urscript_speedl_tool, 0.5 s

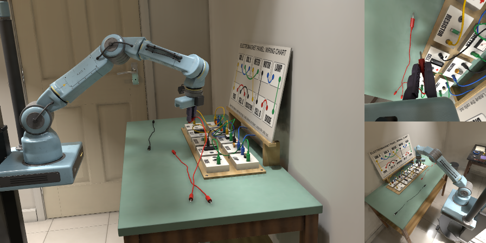R 19 345 1384, -10 99 12, 74 0 67, 11. Base. Camera 1304, -1 25 97, 100 6 0

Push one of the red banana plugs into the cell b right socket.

speedl(in_tool([-0.049, -0.018, -0.009, 0.01, -0.47, -0.54]), a=5)
rq_move(255)
set_base([0.000, 0.000, 0.000])
